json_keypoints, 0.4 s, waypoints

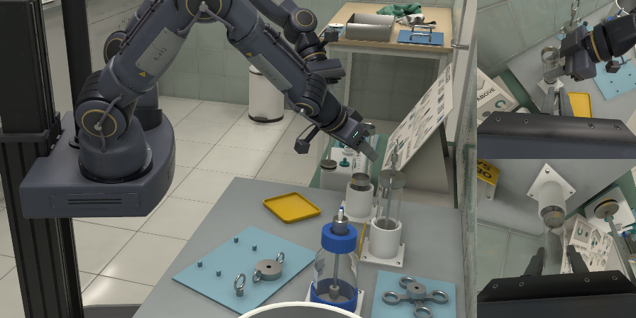R 610 -156 957, 65 30 -70, -42 91 0, 43. L 549 -78 1023, 29 -63 -73, -91 -42 0, 8. Base. Camera 275 -1352 1486, 4 91 -41, 100 -4 1
{"right": {"points": [531.8, -191.9, 1040.2, 623.0, -184.4, 956.5, 596.7, -127.2, 956.6]}, "left": {"points": [514.4, -3.1, 1110.1, 536.1, -83.9, 1023.0, 561.1, -72.4, 1022.9]}, "base": [0.0, 0.0, 0.000]}

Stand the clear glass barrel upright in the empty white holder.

{"right": {"points": [532.5, -193.6, 1029.6, 621.4, -180.7, 946.0, 600.0, -134.3, 946.1]}, "left": {"points": [514.4, -3.1, 1110.4, 539.5, -82.3, 1023.3, 557.7, -74.0, 1023.2]}, "base": [-0.1, 0.0, 0.000]}
